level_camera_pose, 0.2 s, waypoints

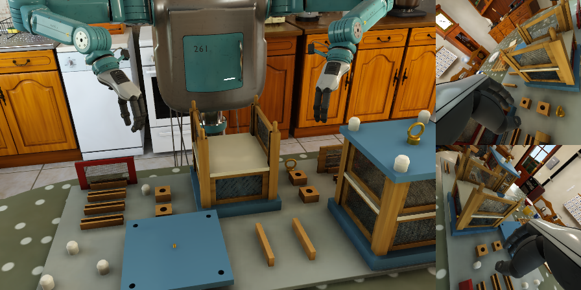R -226 374 811, -1 100 -1, 72 0 -70, 28, tips 15 25 125, 21 68 125, 4 68 125. L 266 383 857, -1 100 -2, 44 2 90, 28, tips 15 -26 124, 21 -68 125, 4 -69 125. Base. Camera 591, -1 48 88, 100 3 0
R444594453499600499572500430028t500500500i500500500m500500500 L566596464499600498544502590028t500500500i500500500m500500500 B500500500

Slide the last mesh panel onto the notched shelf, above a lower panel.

R424607456500600500529500404028 L584608469500600499496501600028t500501500 B501500500
